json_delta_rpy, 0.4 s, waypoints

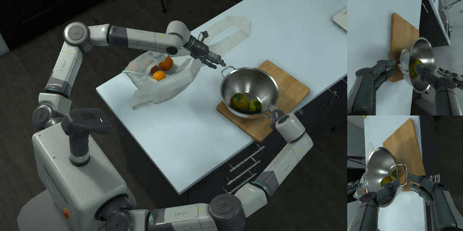R 800 -220 177, 36 53 -77, -1 -82 -57, 22, tips 0 -20 145, 12 18 146, -12 19 147. L 788 111 181, 48 -59 -65, 8 -71 70, 39, tips 0 29 145, 12 -27 147, -12 -27 147. Camera -11 -750 1722, 28 43 -86, 80 -59 -4

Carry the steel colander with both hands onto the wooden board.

{"right": {"position": {"x": -37.4, "y": -27.2, "z": 39.5}, "rotation": {"roll": -0.2, "pitch": 0.1, "yaw": -0.2}, "grip": 0.31, "thumb": {"thumb_x": 0.0, "thumb_y": -8.5, "thumb_z": -0.1}, "index": {"index_x": 0.0, "index_y": 9.1, "index_z": 0.0}, "middle": {"middle_x": 0.0, "middle_y": 9.1, "middle_z": 0.0}}, "left": {"position": {"x": -36.4, "y": 27.1, "z": 39.3}, "rotation": {"roll": 0.1, "pitch": 0.6, "yaw": -0.5}, "thumb": {"thumb_x": 0.0, "thumb_y": 0.5, "thumb_z": 0.0}, "index": {"index_x": 0.0, "index_y": -0.4, "index_z": -0.1}, "middle": {"middle_x": 0.0, "middle_y": -0.4, "middle_z": -0.1}}}
